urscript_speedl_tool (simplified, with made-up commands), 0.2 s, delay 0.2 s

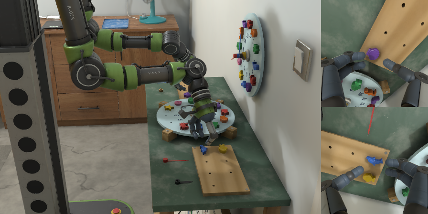R 137 679 1107, 2 100 -6, -41 7 91, 43, tips 0 -31 129, 12 30 131, -12 29 130. L 112 677 1550, 6 100 4, 87 -7 48, 35, tips 0 26 129, 12 -26 131, -12 -26 131. Base. Camera 728, 0 44 90, 100 1 0

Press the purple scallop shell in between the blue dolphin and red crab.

right: speedl(in_tool([0.002, 0.006, -0.008, -0.01, -0.03, -0.69]), a=5)
right: rq_move(166)
right: set_thumb([0.000, 0.000, 0.000])
right: set_index([0.000, 0.000, 0.000])
right: set_middle([0.000, 0.000, 0.000])
left: speedl(in_tool([0.000, 0.000, 0.000, 0.00, 0.00, 0.00]), a=5)
left: rq_move(183)
left: set_thumb([0.000, 0.000, 0.000])
left: set_index([0.000, 0.000, 0.000])
left: set_middle([0.000, 0.000, 0.000])
set_base([0.000, 0.000, 0.00])
